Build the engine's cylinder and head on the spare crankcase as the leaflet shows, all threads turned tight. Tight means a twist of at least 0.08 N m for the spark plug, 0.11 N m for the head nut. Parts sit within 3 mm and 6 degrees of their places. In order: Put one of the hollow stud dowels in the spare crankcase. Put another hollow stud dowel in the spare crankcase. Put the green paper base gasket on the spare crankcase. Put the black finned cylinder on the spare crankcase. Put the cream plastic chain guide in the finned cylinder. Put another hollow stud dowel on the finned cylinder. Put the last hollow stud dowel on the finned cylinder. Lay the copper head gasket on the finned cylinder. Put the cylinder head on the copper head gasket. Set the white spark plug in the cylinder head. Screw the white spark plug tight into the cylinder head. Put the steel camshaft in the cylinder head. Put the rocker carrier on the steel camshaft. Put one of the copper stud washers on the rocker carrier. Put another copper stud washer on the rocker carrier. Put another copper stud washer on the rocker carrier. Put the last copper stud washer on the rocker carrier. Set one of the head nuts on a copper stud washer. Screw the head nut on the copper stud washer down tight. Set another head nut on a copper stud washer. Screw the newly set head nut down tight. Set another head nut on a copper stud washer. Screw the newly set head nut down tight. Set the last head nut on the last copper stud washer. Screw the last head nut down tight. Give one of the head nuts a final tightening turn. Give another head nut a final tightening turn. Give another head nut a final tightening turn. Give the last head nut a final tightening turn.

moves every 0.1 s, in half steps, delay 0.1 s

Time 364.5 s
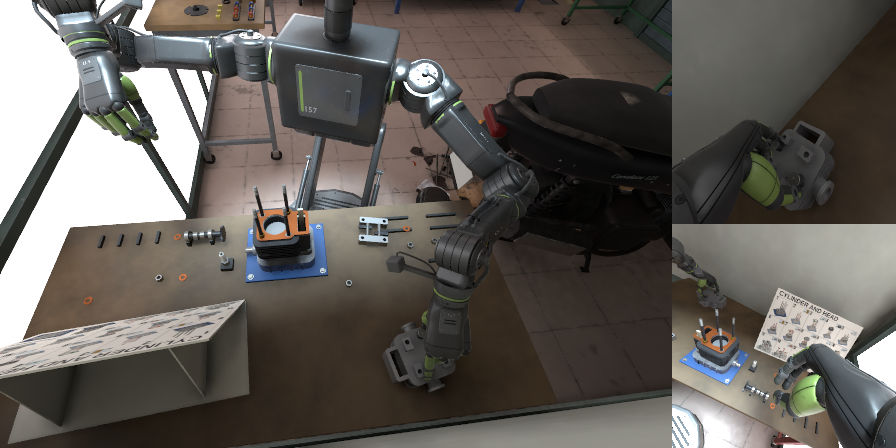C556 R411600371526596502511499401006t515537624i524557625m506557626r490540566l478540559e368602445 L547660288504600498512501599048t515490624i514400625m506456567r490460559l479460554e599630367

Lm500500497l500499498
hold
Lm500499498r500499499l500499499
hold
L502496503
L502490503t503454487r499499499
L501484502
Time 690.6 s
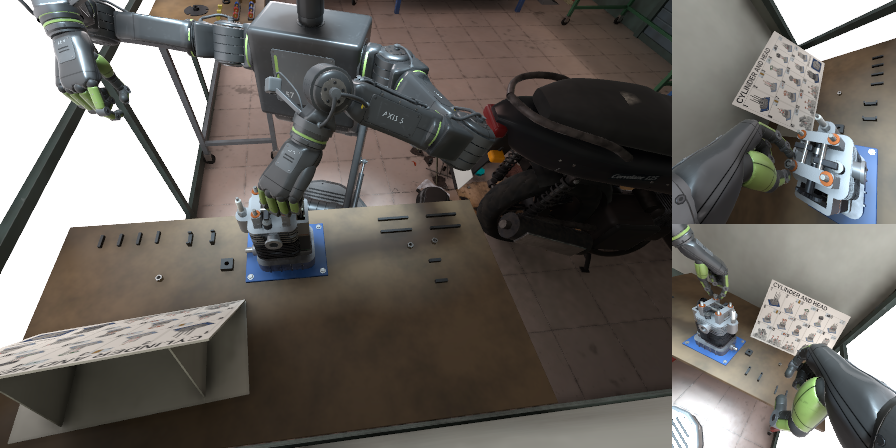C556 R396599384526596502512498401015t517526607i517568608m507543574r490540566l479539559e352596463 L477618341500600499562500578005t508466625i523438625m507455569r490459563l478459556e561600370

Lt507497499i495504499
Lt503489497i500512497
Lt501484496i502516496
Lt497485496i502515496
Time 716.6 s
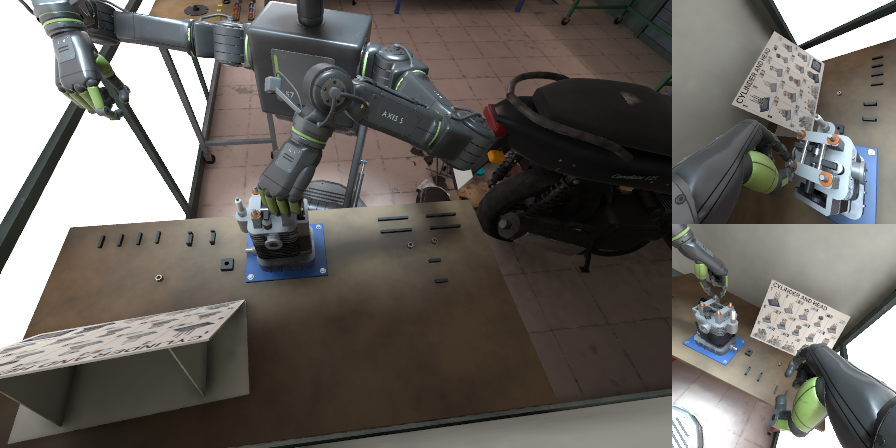C556 R396599384526596502512498401015t517526607i517568608m507543574r490540566l479539559e352596463 L477618341500600499562501578001t513464624i518441625m507455569r490459563l478459556e561600370

hold
Lt501483496i502515495
hold
Li501515495
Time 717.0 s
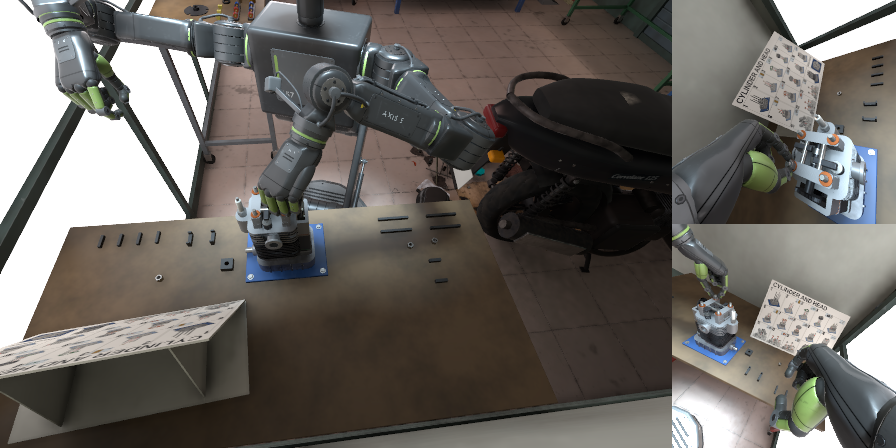C556 R396599384526596502512498401015t517526607i517568608m507543574r490540566l479539559e352596463 L477618341500600499562501578000t511462624i521442625m507455569r490459563l478459556e561600370

Lt505488497i500512496
Lt501493498i500508497
Lt495499499i503501499
Lt492501500i504498500
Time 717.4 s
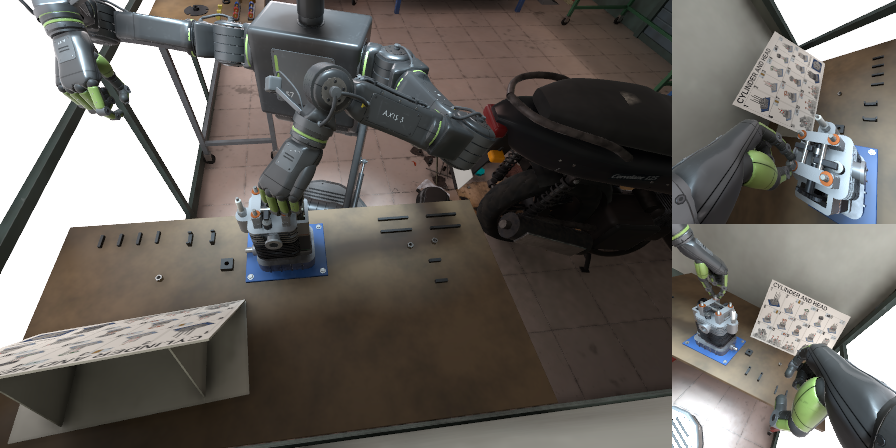C556 R396599384526596502512498401015t517526607i517568608m507543574r490540566l479539559e352596463 L477617341500600499562501578000t510461625i525444625m507455569r490459563l478459556e561600370

Lt495503500i502496500
Lt502506500i496494500
Lt509506500i491494500
Lt511505500i490496500
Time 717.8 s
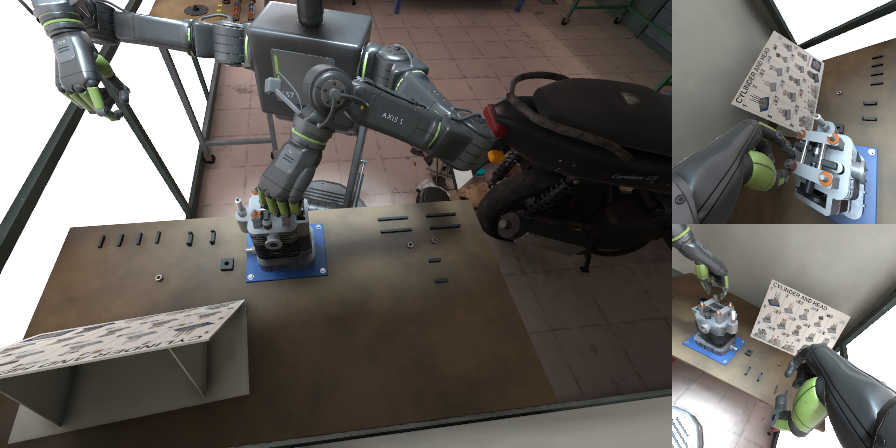C556 R396599384526596502512498401015t517526607i517568608m507543574r490540566l479539559e352596463 L477618341500600499562500578004t506465624i525439625m507455569r490459563l478459556e561600370

Lt499499500i501501500
Lt501501500i497500500m499501504r500500502l500501501
Lt502502500l500500502
Lt505505500i495498501m499501504r500500502l500500502
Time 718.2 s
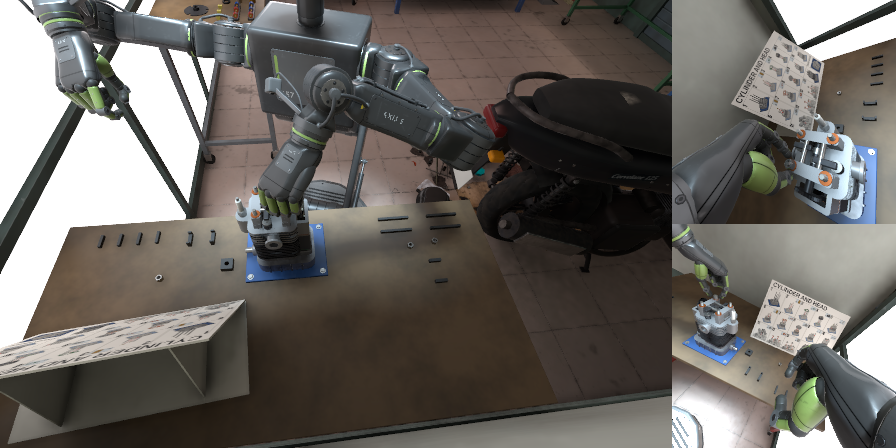C556 R396599384526596502512498401015t517526607i517568608m507543574r490540566l479539559e352596463 L477618341500600499562500578006t511467625i519437625m506456571r490459563l478460557e561600370

L503498500498496501500i497498500m500501502r500500502
L503498500498488501500l500501501
L502498503501478502500r500501501
L502500503501470502500
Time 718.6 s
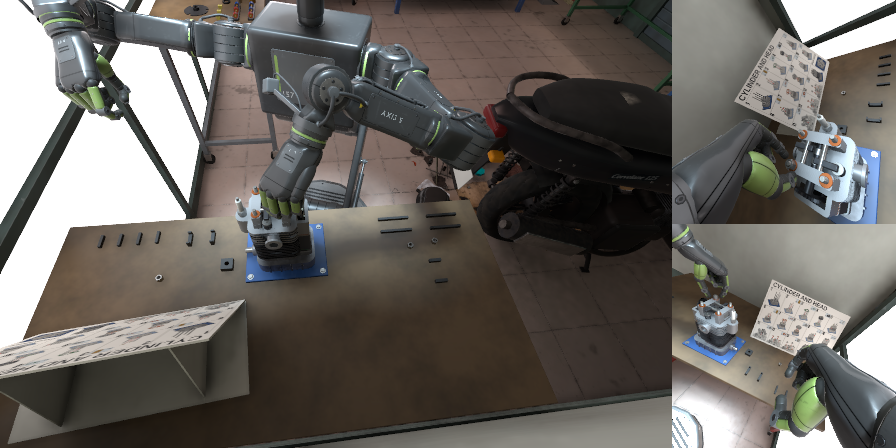C556 R396599384526596502512498401015t517526607i517568608m507543574r490540566l479539559e352596463 L477618340500600499557501582011t515472625i515435625m506457574r490459566l478460559e561600370

L501500502500466500500l501501501
L501498502500464500500
L501498502500464500500
L501500502500466500500
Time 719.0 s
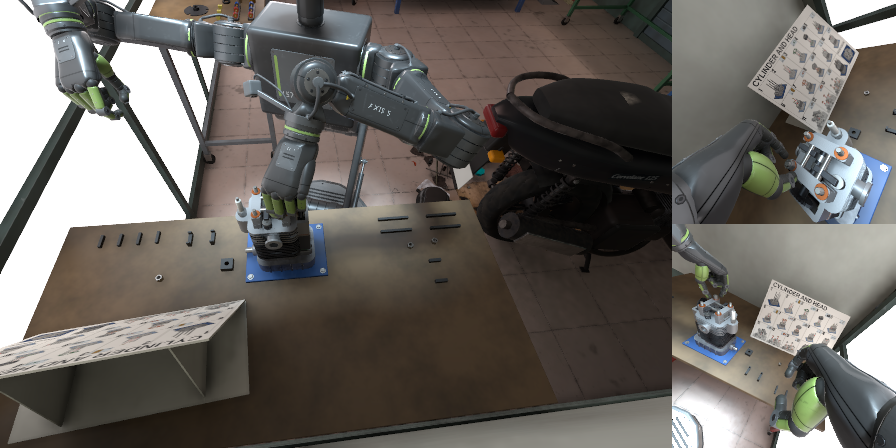C556 R396599384526596502512498401015t517526607i517568608m507543574r490540566l479539559e352596463 L477618341499600499534501594011t515472625i515435625m506457574r490460566l479461560e558598369

L501500502498470501500
L502498503498476501500
L504498502500482500500e490486500
L503498500500488500500
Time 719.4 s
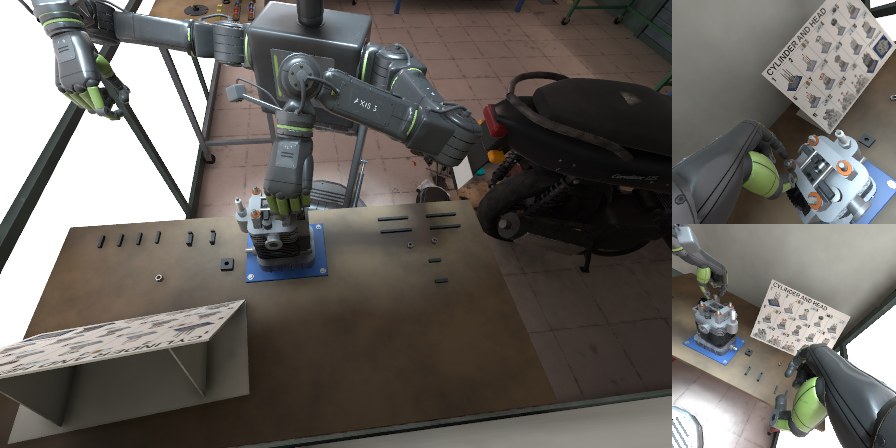C556 R396599384526596502512498401015t517526607i517568608m507543574r490540566l479539559e352596463 L477619341499600499514501599011t515472625i515435625m506457574r490460566l479461560e553596368

L501498502501494502500e497486502
hold
L504498502500500500500
Lt500497500i500501500
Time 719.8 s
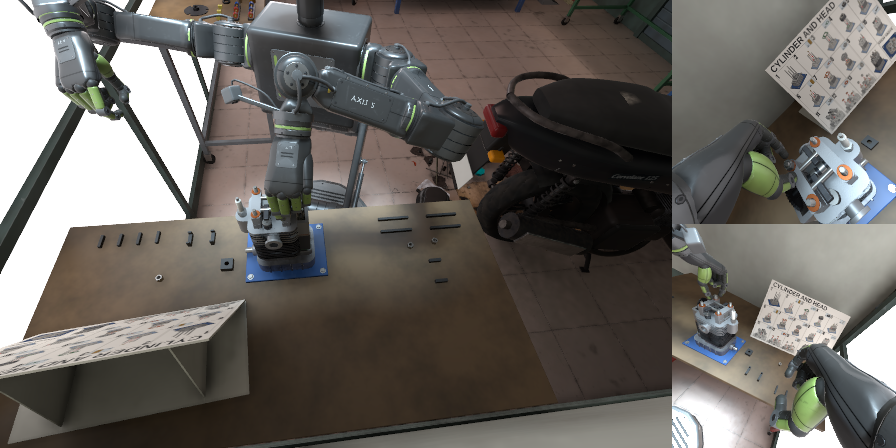C556 R396599384526596502512498401015t517526607i517568608m507543574r490540566l479539559e352596463 L477619341499600499510501600011t515472625i515435625m506457574r490460566l479461560e553594368

Lt500494500i500504500
hold
L501498502t500495500i500504500
Lt500495500i500504500
Lt500500499i500504500
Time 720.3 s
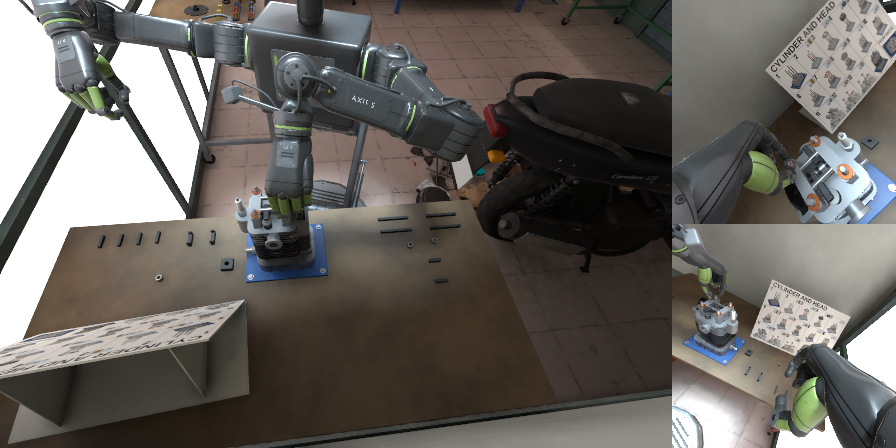C556 R396599384526596502512498401015t517526607i517568608m507543574r490540566l479539559e352596463 L477619341499600499510501600004t515467625i515439625m506457574r490460566l479461560e553594368

Lt500496498i500502499
Lt502480493i503517493m500500498r500499498l500499498
Lt504466484i506530484m500500497r500500497l501500497
Lt506460479i508536479m500500497l501500497
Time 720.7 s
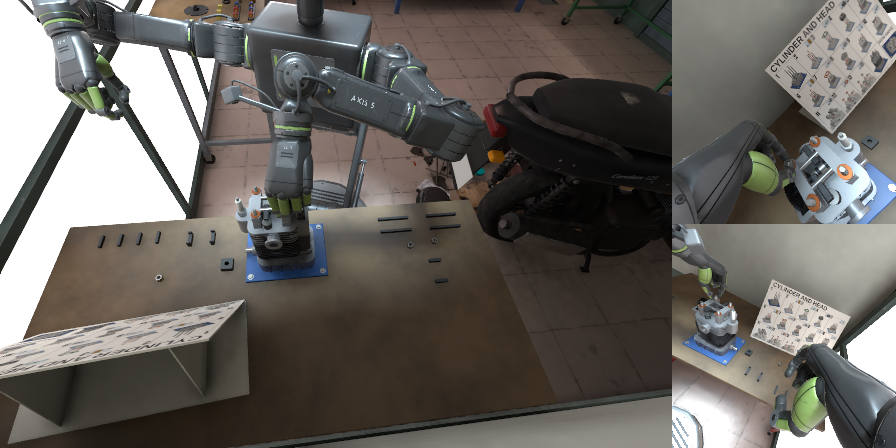C556 R396599384526596502512498401015t517526607i517568608m507543574r490540566l479539559e352596463 L477619341499600499510501600001t515465624i516441625m506457573r490460565l479461559e553594368

Lm500500497r500500497l501500497
Lm500500497r500500497
Lm500500497r500500497l500500498
Lm500500497r500500497l500500498
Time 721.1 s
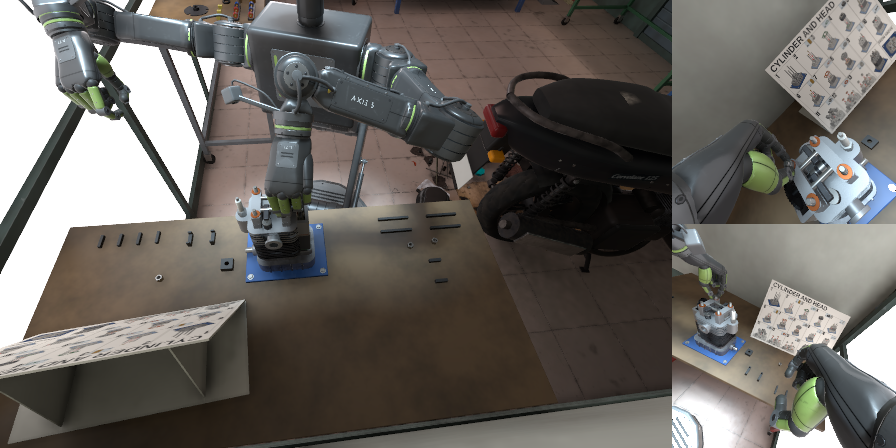C556 R396599384526596502512498401015t517526607i517568608m507543574r490540566l479539559e352596463 L477619341499600499510501600000t515464624i516442625m506456570r491460561l479461555e553594368

hold
Lm500500497r500499497l500499498
hold
Lm500500497l500499498
Lm500500497r499499499
hold
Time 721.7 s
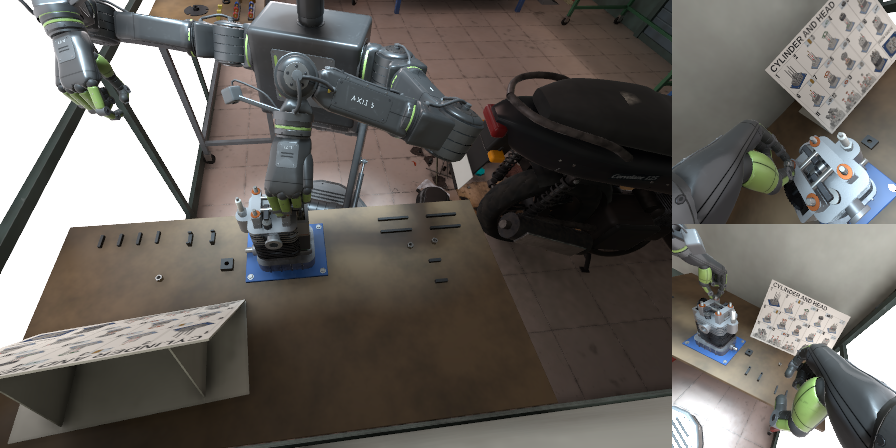C556 R396599384526596502512498401015t517526607i517568608m507543574r490540566l479539559e352596463 L477619341499600499510501600000t515464624i516442625m506456565r491459557l479460552e553594368

hold
L503498500500506500500m500499499r500499499l500499499
L503498500500514500500
L503498500500522500500
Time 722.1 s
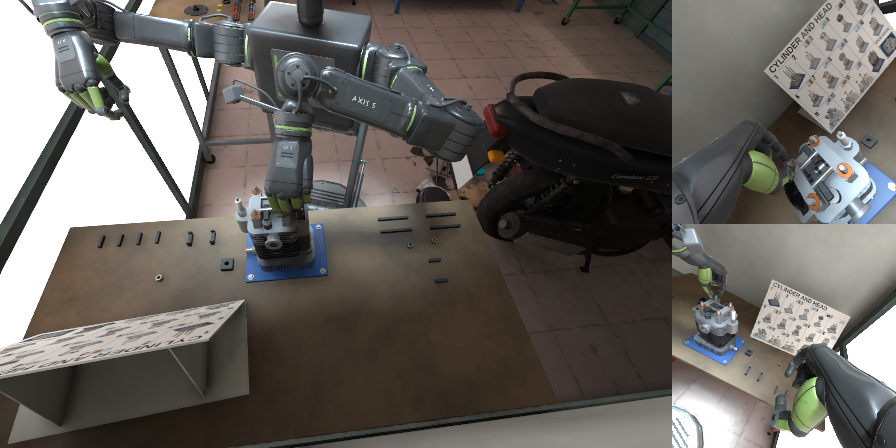C556 R396599384526596502512498401015t517526607i517568608m507543574r490540566l479539559e352596463 L477619341499600499513501599000t515464624i516442625m507456563r490458556l478459551e553594368

L503498500500528500500
L501498502500530500500
L501498502498530501500
L501498502498532501500
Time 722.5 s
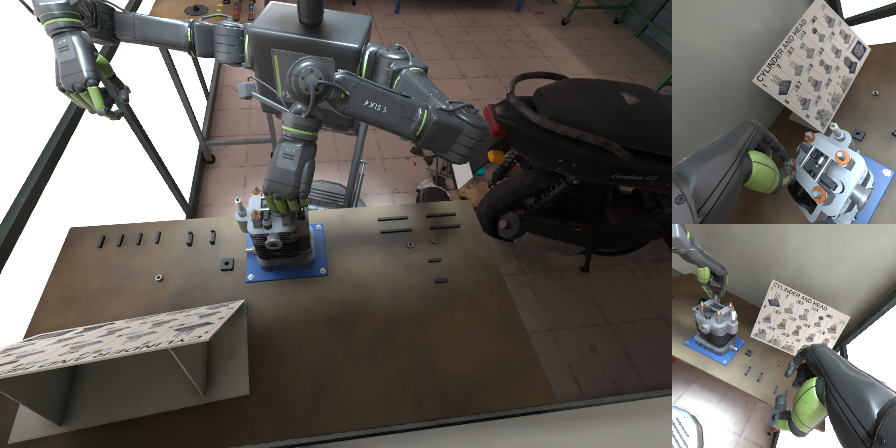C556 R396599384526596502512498401015t517526607i517568608m507543574r490540566l479539559e352596463 L477619341499600500532500595000t517464624i516442625m507455563r490458556l478458551e557596369

L501498502500532500500
L500498503500532500500
L500498503500532500500
L500498503500532500500t501462479r500499500
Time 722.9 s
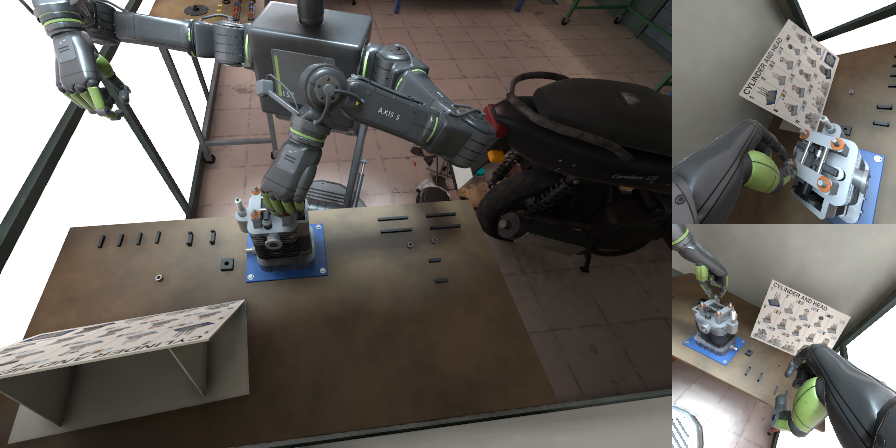C556 R396599384526596502512498401015t517526607i517568608m507543574r490540566l479539559e352596463 L477619341499600499554501584000t519463624i516441625m507455563r490458556l478458551e561599370

L500498503500530500500
L500498503500526500500
L498498504500518500500t499463479
L499498506500510500500
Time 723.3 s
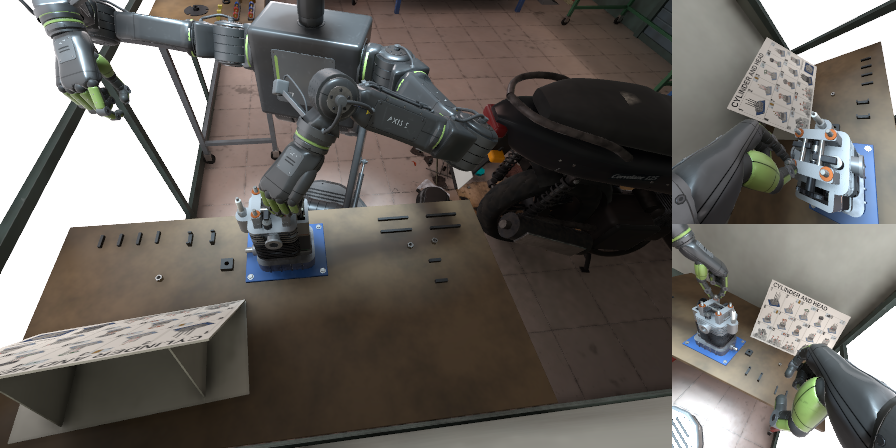C556 R396599384526596502512498401015t517526607i517568608m507543574r490540566l479539559e352596463 L477619340499600500569501572000t520463624i516441625m507455563r490457556l478458551e563601370

hold
Lt498463480i508537478
hold
hold
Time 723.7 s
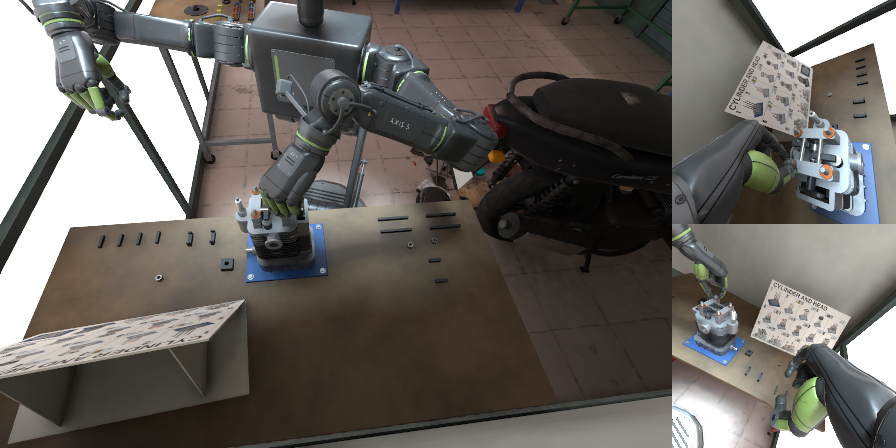C556 R396599384526596502512498401015t517526607i517568608m507543574r490540566l479539559e352596463 L477619340499600499571501570000t520463624i516441625m507455563r490457556l478458551e563601370

L500498503500504500500
L500498503500510500500
L501498502500514500500t497463480
L501498502500516500500
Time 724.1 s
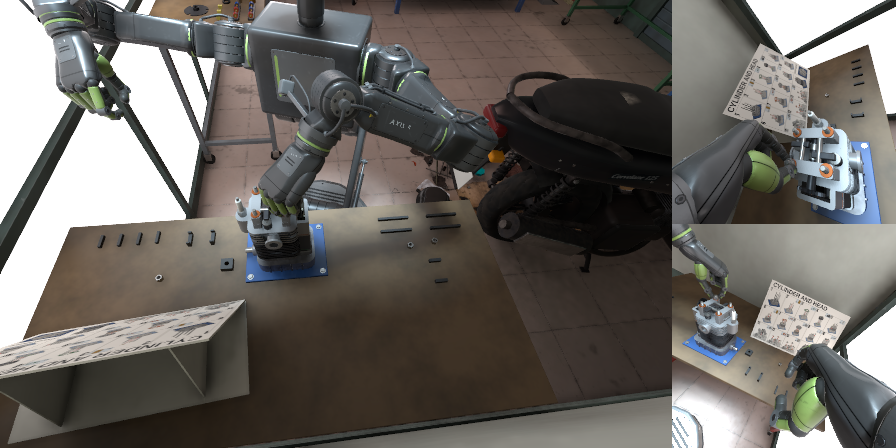C556 R396599384526596502512498401015t517526607i517568608m507543574r490540566l479539559e352596463 L477619340499600499574501567000t519463624i516441625m507455563r490457556l478458551e563602370

L501498502500514500500
L500498503500510500500
L500498503501506502500
hold
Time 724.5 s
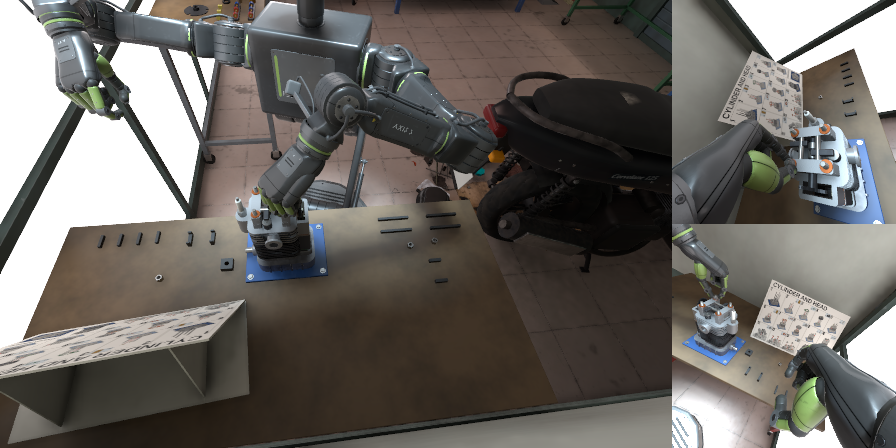C556 R396599384526596502512498401015t517526607i517568608m507543574r490540566l479539559e352596463 L477619340499600499580501560000t519463624i516441625m507455563r490457556l478458551e564603370

L502498503500502500500
Lt496463480i508537477
hold
hold
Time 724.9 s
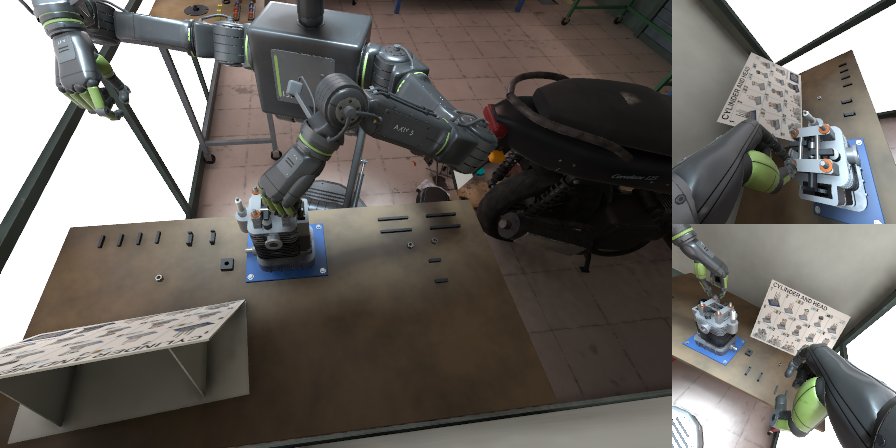C556 R396599384526596502512498401015t517526607i517568608m507543574r490540566l479539559e352596463 L477619340499600500580501559000t519463624i516441625m507455563r490457556l478458551e564603370

L501498502500506500500e500498500
L501498502500514500500e504496502
L501498502500516500500
L501498502500516500500
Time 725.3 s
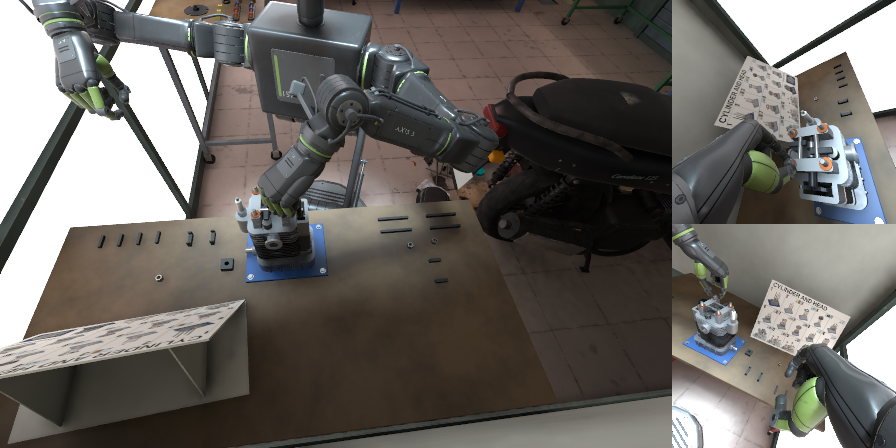C556 R396599384526596502512498401015t517526607i517568608m507543574r490540566l479539559e352596463 L477619340499600500584501555000t518463624i516441625m507455563r490457556l478458551e564602370

Lt496463480
hold
L502498503500502500500
hold
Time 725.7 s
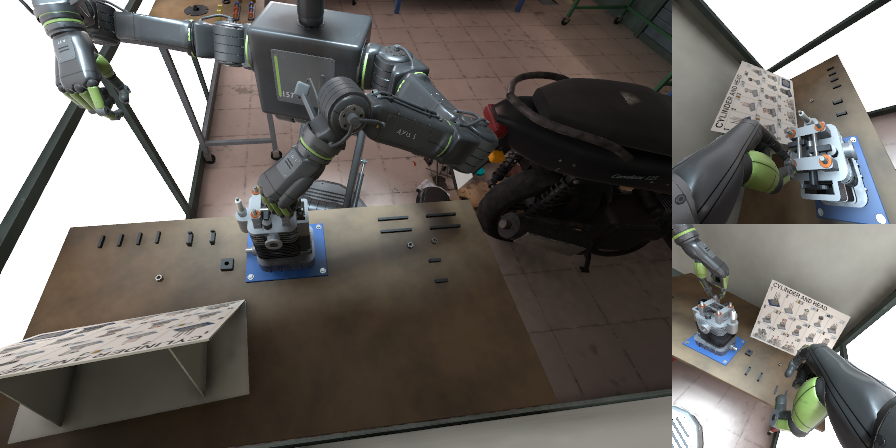C556 R396599384526596502512498401015t517526607i517568608m507543574r490540566l479539559e352596463 L477619340499600500586501550000t518463624i516441625m507455563r490457556l478458551e564603370

hold
Lt496480492i504521491
Lt501500500i500501500
Lt500502500i500498500
Lt500504500i499496500
Lt498508500i499495500m500500502r500501502l500501501
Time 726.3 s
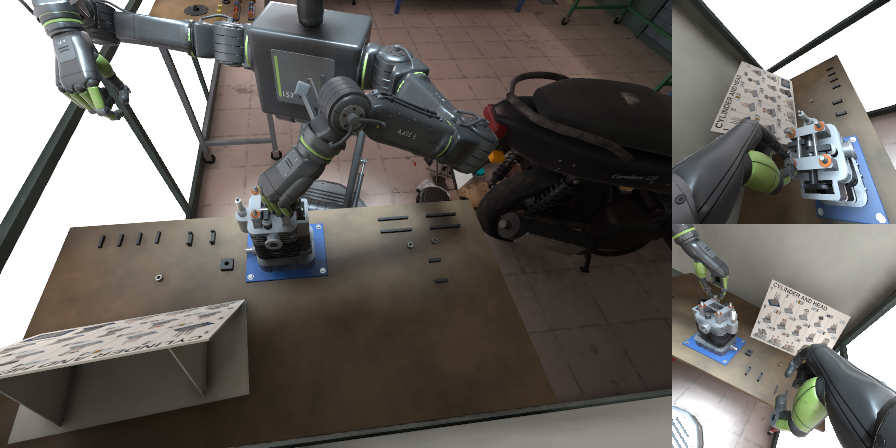C556 R396599384526596502512498401015t517526607i517568608m507543574r490540566l479539559e352596463 L477619340499600500587501550004t519465624i516438625m507455563r490457556l478458551e564603370

Lt497507500i499494500m500503504r500502504l500502505
Lt497504500i499497500m500500505r500501503l500501504
Li500501500m500500504r500501506l501502504
L503498500m500500507l501501504
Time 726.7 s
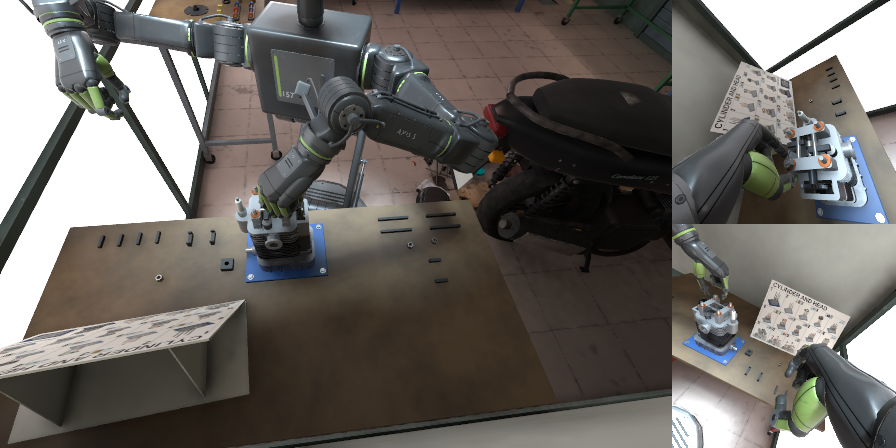C556 R396599384526596502512498401015t517526607i517568608m507543574r490540566l479539559e352596463 L477619341499600500587501549013t516472624i515433625m507456567r490459560l478460555e564603370

Lr500501505l501501504
Lm500500505r500500502
Lr500500502
hold
Ll500500501
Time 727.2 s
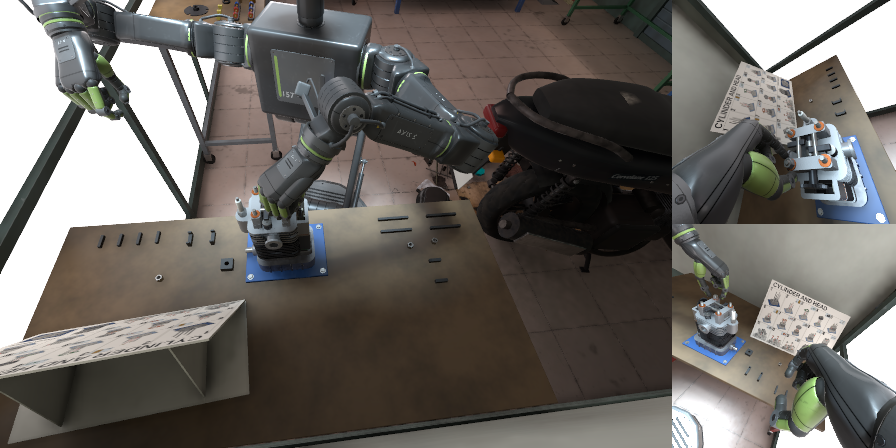C556 R396599384526596502512498401015t517526607i517568608m507543574r490540566l479539559e352596463 L477619340499600500587501549012t515472624i515435625m507457574r490459566l479461559e564603370

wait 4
L501492502
L501484502
L502470503
L502460503
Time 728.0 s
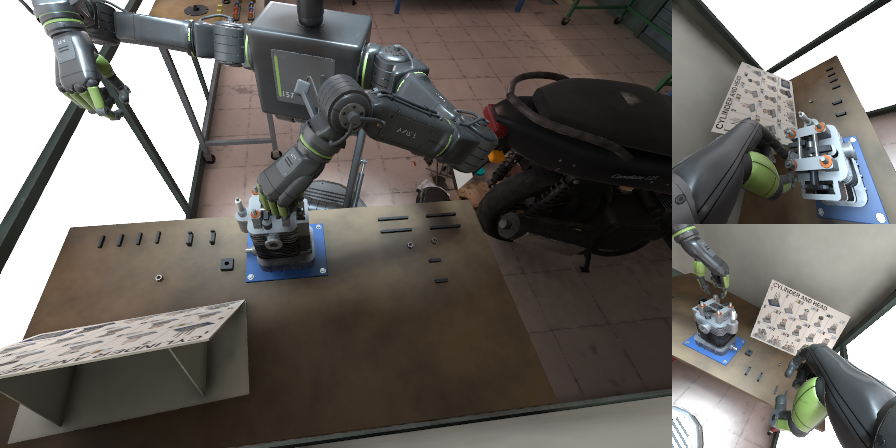C556 R396599384526596502512498401015t517526607i517568608m507543574r490540566l479539559e352596463 L477617340499600500587501549012t515472624i515435625m507457574r490459566l479461560e564602370

L502462503
L501474502
L503486500
hold
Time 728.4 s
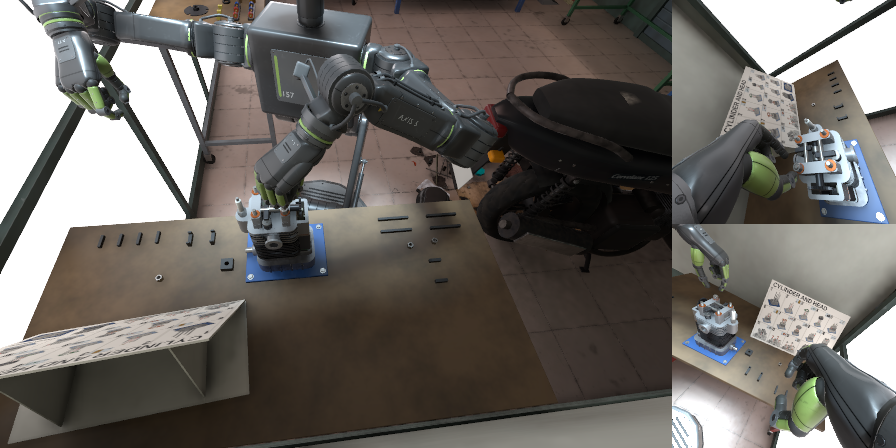C556 R396599384526596502512498401015t517526607i517568608m507543574r490540566l479539559e352596463 L477610341499600500587501549012t515472624i515435625m507457574r490459566l479461560e562599370

hold
hold
hold
L511486504500496500500t500502500i500498500
L522480506500492500500
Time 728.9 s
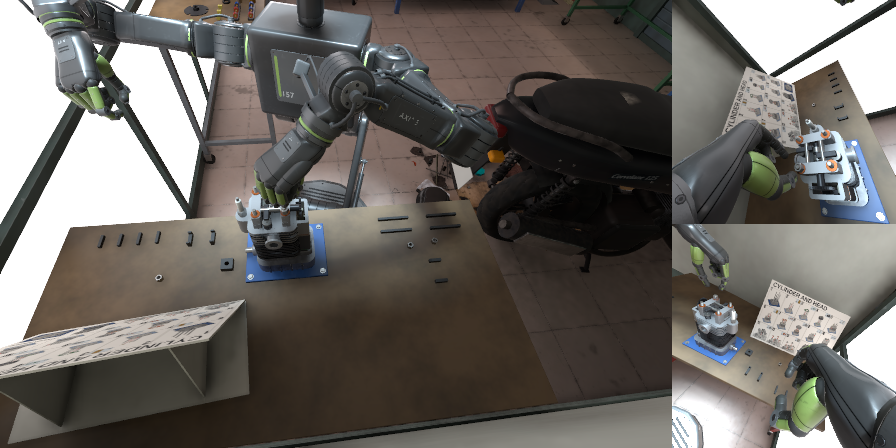C556 R396599384526596502512498401015t517526607i517568608m507543574r490540566l479539559e352596463 L477610341499600500587501550012t515472624i515435625m507457574r490459566l479461560e562598370

L547498510498490501500
L571528515498486501500
L585546517500484500500
L586554518500484500500
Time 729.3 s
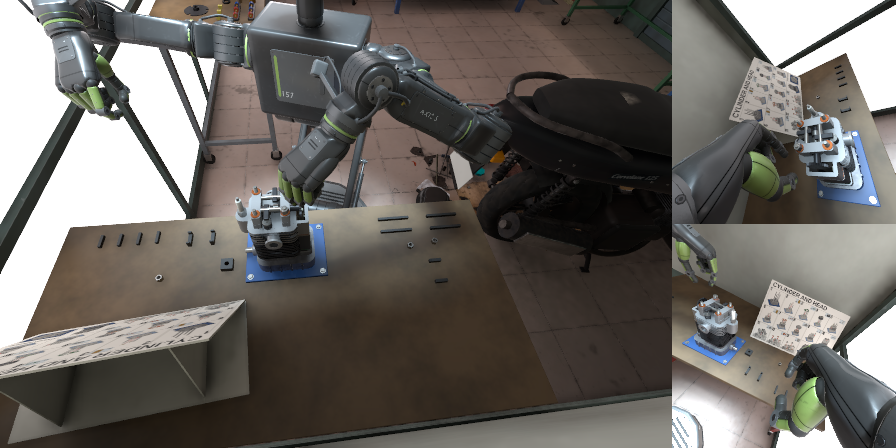C556 R396599384526596502512498401015t517526607i517568608m507543574r490540566l479539559e352596463 L489612343499600499582501558014t515474624i515433625m507456574r490459566l479461560e570600373

L583556518501482502500
L583556518503482500500
L583556518502484499500e575520567
L583556518500484500500
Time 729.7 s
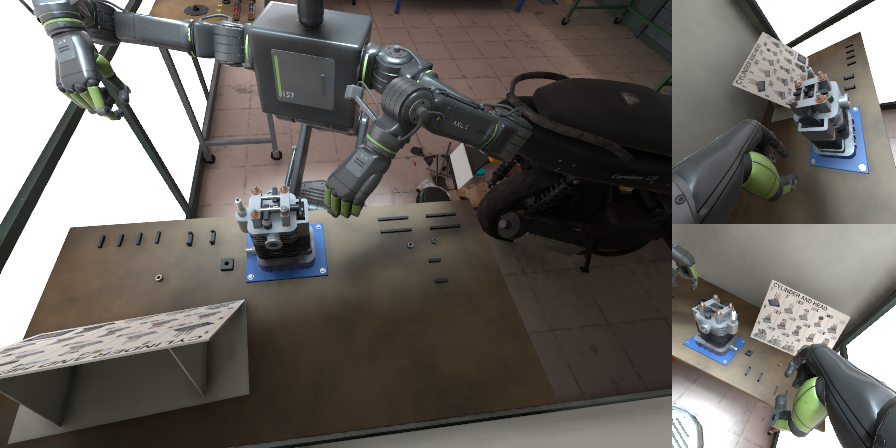C556 R396599384526596502512498401015t517526607i517568608m507543574r490540566l479539559e352596463 L507625346499600500574501568014t515474624i515433625m507456574r490459566l479461560e588608384

L586558518500482500500
L583556518500482500500
L583556518500482500500
L583556518500484500500
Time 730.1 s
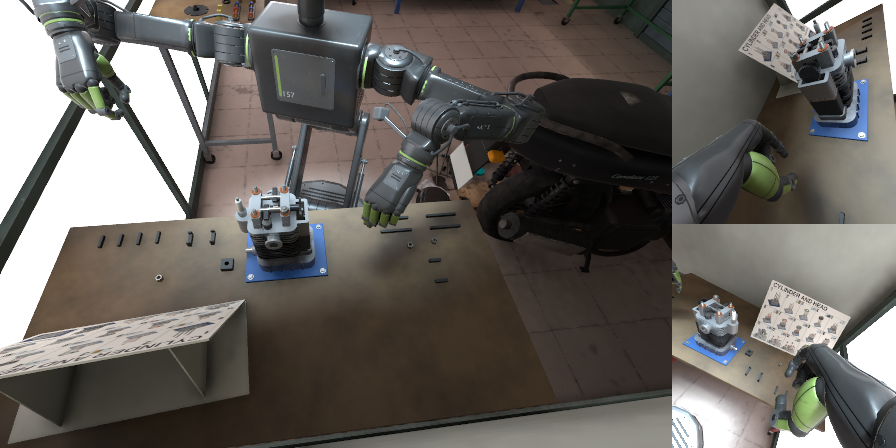C556 R396599384526596502512498401015t517526607i517568608m507543574r490540566l479539559e352596463 L525637349499600499564502577014t515474624i515433625m507456574r490459566l479461560e603611402

L582556516500484500500
L579558516500482500500
L576560515500482500500
L568558514500486500500
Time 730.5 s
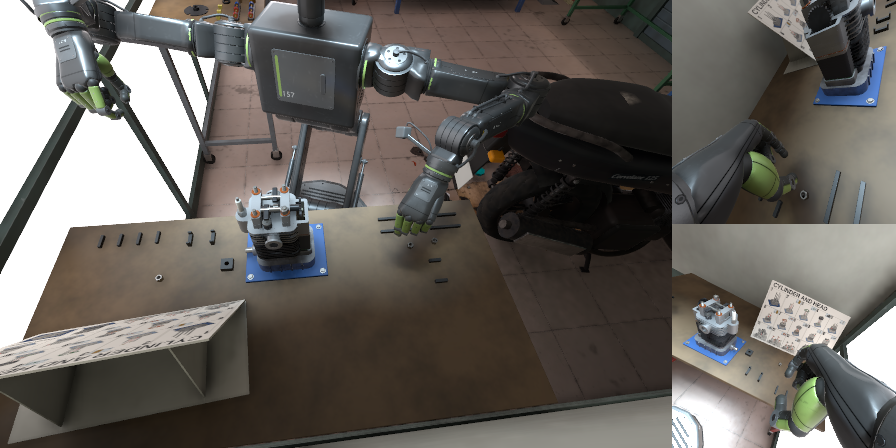C556 R396599384526596502512498401015t517526607i517568608m507543574r490540566l479539559e352596463 L542650353499600499553502585014t515474624i515433625m507456574r490459566l479461560e612609421

L548554511502488499500
L530548507502492499500
L514536502500496500500
L504524499
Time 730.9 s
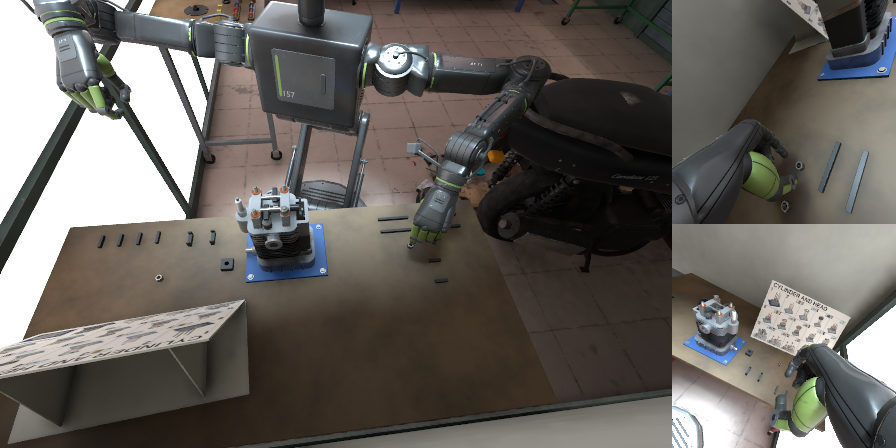C556 R396599384526596502512498401015t517526607i517568608m507543574r490540566l479539559e352596463 L552662355499600500547501588014t515474624i515433625m507456574r490459566l479461560e615605432

L500512500
hold
hold
hold
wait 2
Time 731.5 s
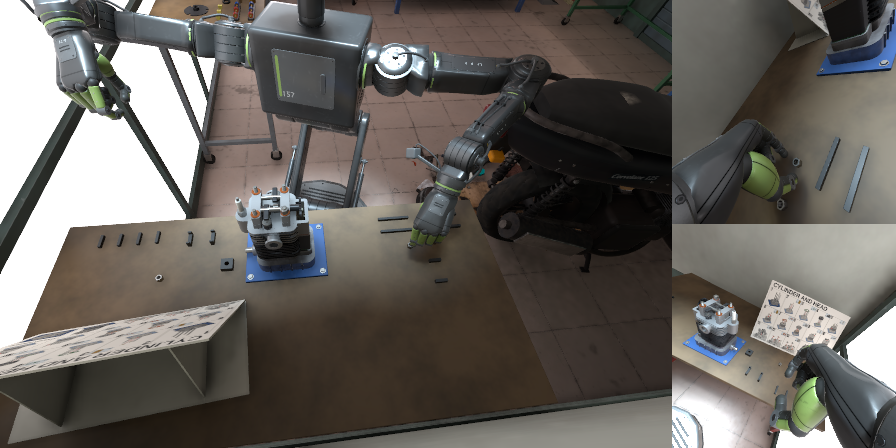C556 R396599384526596502512498401015t517526607i517568608m507543574r490540566l479539559e352596463 L552664355499600499546501589014t515474624i515433625m507456574r490459566l479461560e615605432

L497498500
L496498498
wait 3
L499500498
L496504498500500497500
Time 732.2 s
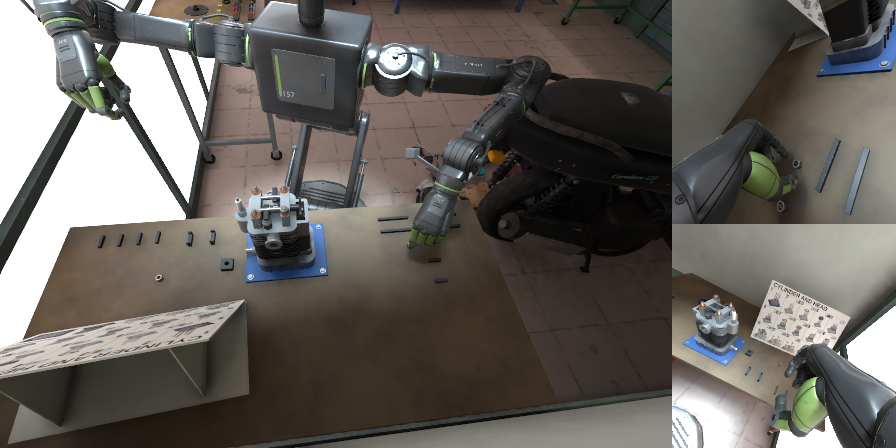C556 R396599384526596502512498401015t517526607i517568608m507543574r490540566l479539559e352596463 L552664354499600499547501589014t515474624i515433625m507456574r490459566l479461560e615605432

L495506496
L493506498
L495506496502500499500
L496506498
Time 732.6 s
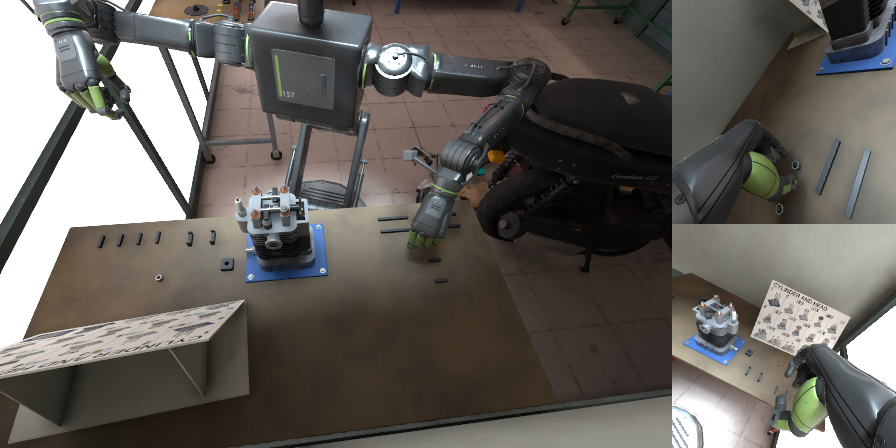C556 R396599384526596502512498401015t517526607i517568608m507543574r490540566l479539559e352596463 L551665354500600499546500589014t515474624i515433625m507456574r490459566l479461560e614606430

L496506498
L497508500502500499500
L497508500
L499508498
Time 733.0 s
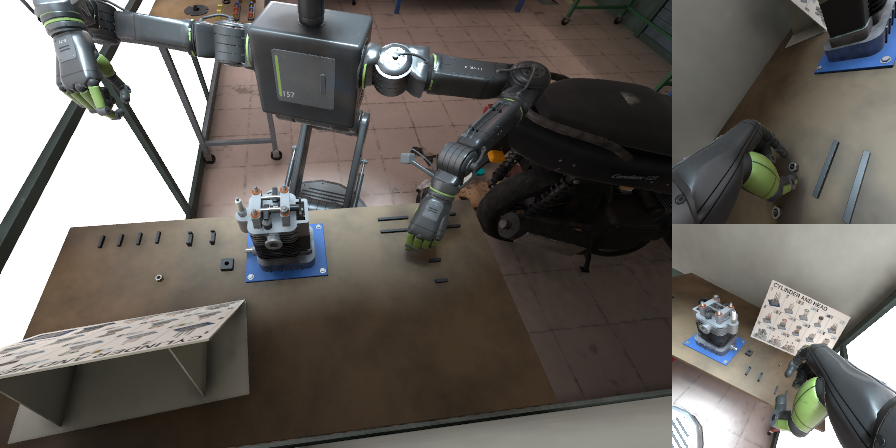C556 R396599384526596502512498401015t517526607i517568608m507543574r490540566l479539559e352596463 L550667353501600501547499588014t515474624i515433625m507456574r490459566l479461560e614607428

L499508498
L500508500
L500508500
L500508500
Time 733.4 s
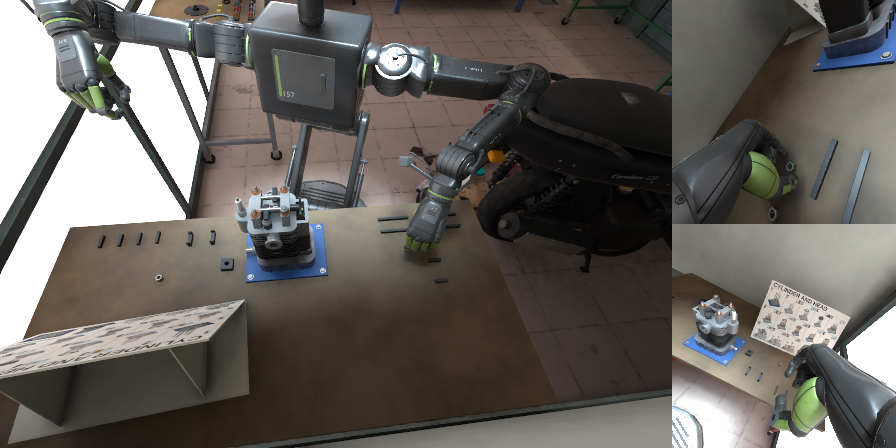C556 R396599384526596502512498401015t517526607i517568608m507543574r490540566l479539559e352596463 L550669353501600501547499588014t515474624i515433625m507456574r490459566l479461560e614607427

L500506500t500495500i500505500
L501506502
Li500505500
L500498500t500496500i501506500
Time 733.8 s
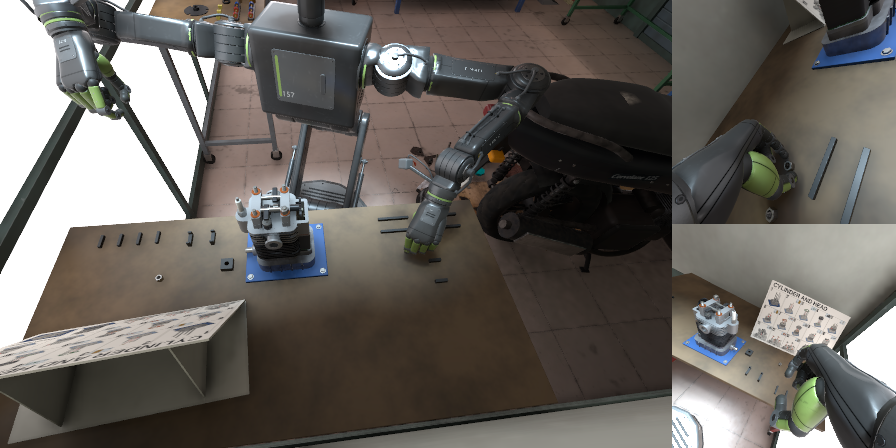C556 R396599384526596502512498401015t517526607i517568608m507543574r490540566l479539559e352596463 L550671353501600501547499588010t515471624i515436626m507456574r490459566l479461560e614607427

Lt500496500i501506500
Li501506500
Lt499500500i500502500
Lt500496499i501505498m500500499r500500499l500499499
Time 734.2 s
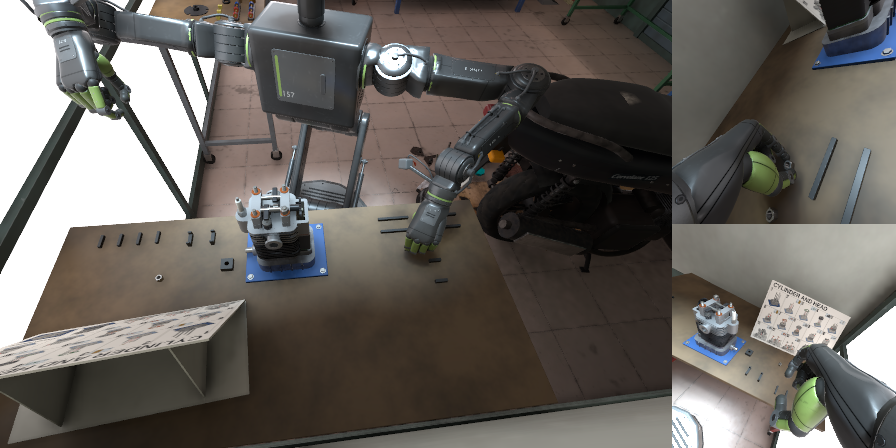C556 R396599384526596502512498401015t517526607i517568608m507543574r490540566l479539559e352596463 L550670353501600501547499588004t515467625i516441626m507456574r490459566l479461560e614608427

Lm500500497r500500497l501499498
Lt501492498i501507498l501500497
Lt501487497i501511497m500500497r500500497l500500497
Lt502485496i502514496m500500497r500500497l500500498
